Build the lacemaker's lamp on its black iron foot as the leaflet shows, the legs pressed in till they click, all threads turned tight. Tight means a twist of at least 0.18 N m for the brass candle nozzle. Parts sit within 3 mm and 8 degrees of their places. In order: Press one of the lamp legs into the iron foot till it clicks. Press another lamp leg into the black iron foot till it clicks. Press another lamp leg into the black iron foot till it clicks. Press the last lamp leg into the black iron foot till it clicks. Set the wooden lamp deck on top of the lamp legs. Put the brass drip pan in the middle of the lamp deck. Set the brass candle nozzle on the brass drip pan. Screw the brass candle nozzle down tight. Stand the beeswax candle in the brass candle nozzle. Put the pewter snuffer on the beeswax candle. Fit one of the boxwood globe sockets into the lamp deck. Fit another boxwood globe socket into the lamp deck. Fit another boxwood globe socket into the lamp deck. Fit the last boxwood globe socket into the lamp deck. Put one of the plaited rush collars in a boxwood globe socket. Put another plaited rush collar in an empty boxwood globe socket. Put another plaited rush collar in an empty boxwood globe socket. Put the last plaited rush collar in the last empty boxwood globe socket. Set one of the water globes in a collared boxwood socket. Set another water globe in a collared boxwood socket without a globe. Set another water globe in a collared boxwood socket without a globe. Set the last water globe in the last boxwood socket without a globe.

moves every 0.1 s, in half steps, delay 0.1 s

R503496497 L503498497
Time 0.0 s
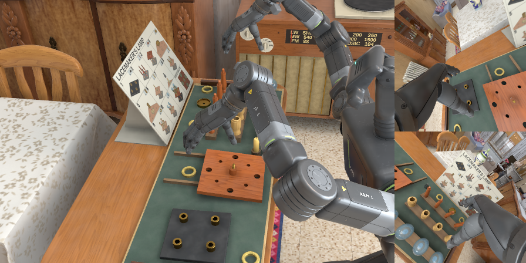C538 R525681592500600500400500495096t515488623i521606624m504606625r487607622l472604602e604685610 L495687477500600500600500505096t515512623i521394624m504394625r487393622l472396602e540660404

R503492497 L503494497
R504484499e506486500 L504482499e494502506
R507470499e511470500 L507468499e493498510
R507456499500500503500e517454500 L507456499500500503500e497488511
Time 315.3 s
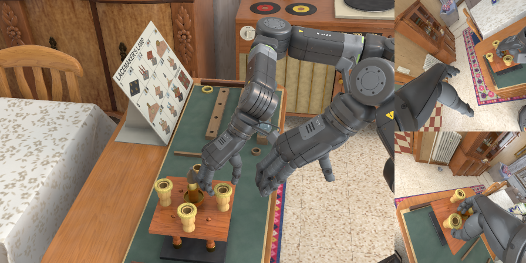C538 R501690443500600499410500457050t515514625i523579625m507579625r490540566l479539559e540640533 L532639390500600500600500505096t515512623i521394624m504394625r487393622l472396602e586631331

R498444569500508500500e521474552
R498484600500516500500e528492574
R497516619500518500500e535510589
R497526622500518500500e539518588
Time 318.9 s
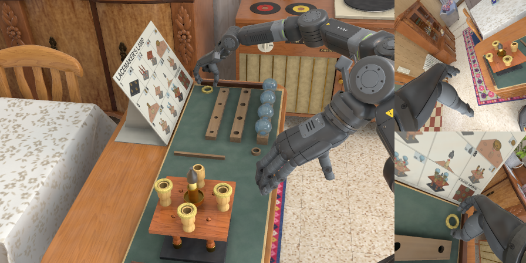C538 R492735627500600500411500545050t515514625i523579625m507579625r490540566l479539560e581664584 L532639391500600500600500505096t515512623i521394624m504394625r487393622l472396602e586631331

hold
hold
hold
hold
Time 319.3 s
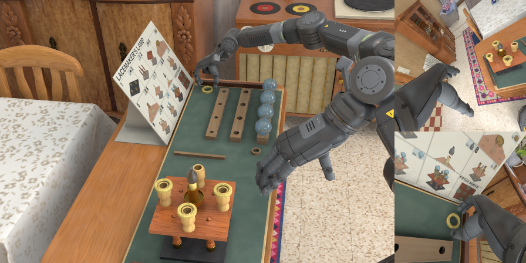C538 R492735627500600499411500546050t515514625i523579625m507579625r490540566l479539560e581664584 L532639391500600500600500505096t515512623i521394624m504394625r487393622l472396602e586631331

hold
R500496494
R501496493
hold
hold
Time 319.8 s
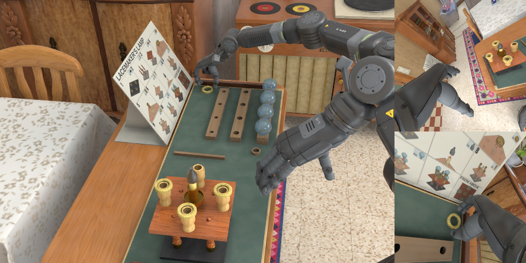C538 R492735627500600499411500546050t515514625i523579625m507579625r490540566l479539560e581663584 L532638391500600500600500505096t515512623i521394624m504394625r487393622l472396602e586631331

hold
R500508497501500501500
R499518496
R500522497
R501518499
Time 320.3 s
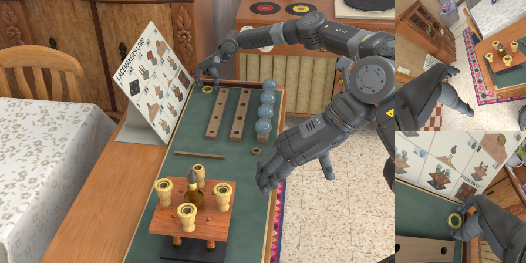C538 R492738627500600500411500546050t515514625i523579625m507579625r490540566l479539560e580665583 L532638391500600500600500505096t515512623i521394624m504394625r487393622l472396602e586631331

R501512499
hold
Rt499501500
hold
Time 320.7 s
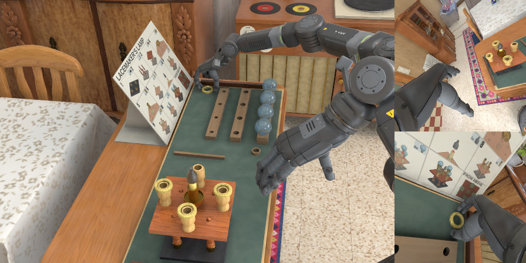C538 R492740627500600500411500546050t515514625i523579625m507579625r490540566l479539560e580666583 L532638391500600500600500505096t515512623i521394624m504394625r487393622l472396602e586631331

hold
R499500499t500501499
R499498499
R499496499
hold
Ri501501500
Rt500499501
hold
Rt500505500i500495500m500495500
hold
